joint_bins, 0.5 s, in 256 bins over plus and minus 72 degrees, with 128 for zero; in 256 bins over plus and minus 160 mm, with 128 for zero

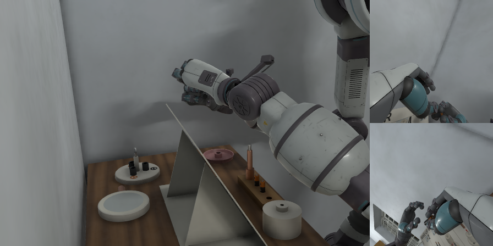R joints 11 13 -2 120 105 -57 16, 491 -27 291, -25 95 16, 96 23 15, 1, tips 21 47 153, 34 69 155, 8 69 153. L joints 10 32 -9 141 54 -32 37, 497 40 343, 22 -91 -35, -88 -3 -48, 32, tips 21 -32 153, 33 -84 154, 9 -84 154. Torso joints 510. Base. Camera 386 1074 551, 14 -95 -29, -99 -13 -6

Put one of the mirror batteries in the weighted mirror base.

130 129 126 124 143 136 128 0 128 128 128 128 128 128 128 128 128 128 128 128 128 128 128 128 68 128 128 128 128 128 128 128 128 128 128 128 128 128
